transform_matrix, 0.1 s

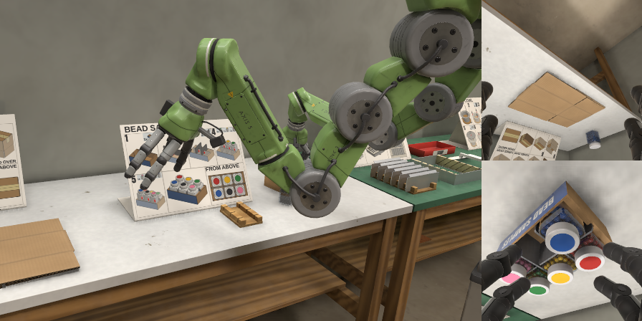R 654 -287 126, 26 -30 -92, 76 65 1, 77, tips 19 -46 147, 18 47 147, -18 41 146, -18 -41 147. L 477 486 302, 39 25 -89, -41 91 8, 126, tips 18 74 147, 18 -74 147, -18 -74 147, -18 74 147. Base. Camera -175 1023 594, 60 -74 -30, -76 -64 7
right matrix: -0.592 0.763 0.259 0.654 0.702 0.646 -0.299 -0.287 -0.395 0.005 -0.919 0.126; gripper: 0.077; thumb: 0.019 -0.046 0.147; index: 0.018 0.047 0.147; middle: -0.018 0.041 0.146; ring: -0.018 -0.041 0.147
left matrix: -0.826 -0.410 0.387 0.477 -0.333 0.909 0.252 0.486 -0.455 0.079 -0.887 0.302; gripper: 0.126; thumb: 0.018 0.074 0.147; index: 0.018 -0.074 0.147; middle: -0.018 -0.074 0.147; ring: -0.018 0.074 0.147
base: 0.000 0.000 0.000

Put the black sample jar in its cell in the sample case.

right matrix: -0.646 0.710 0.281 0.631 0.653 0.704 -0.278 -0.259 -0.395 0.004 -0.919 0.139; gripper: 0.076; index: 0.018 0.045 0.147; middle: -0.018 0.045 0.146; ring: -0.018 -0.045 0.146
left matrix: -0.827 -0.410 0.386 0.477 -0.333 0.909 0.251 0.486 -0.454 0.079 -0.888 0.302
